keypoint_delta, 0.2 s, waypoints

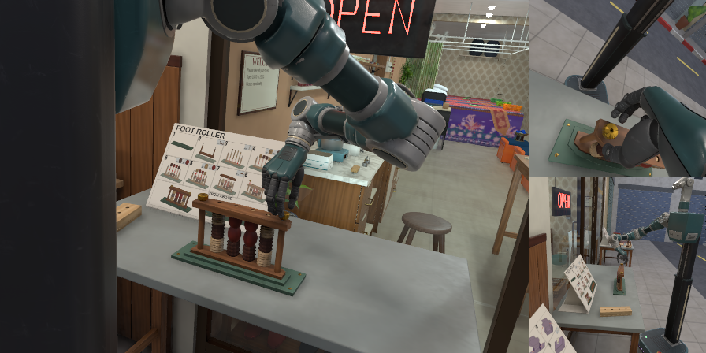R 75 315 844, 2 100 3, -57 4 -82, 40, tips 15 19 125, 24 74 126, 7 74 126, -10 40 66, -21 39 60. Base. Camera 504, 3 28 96, 100 -9 0

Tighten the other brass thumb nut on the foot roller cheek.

R499512500492500488509499513t500507500i500493500m500493500r500500500l500500500 B500500500
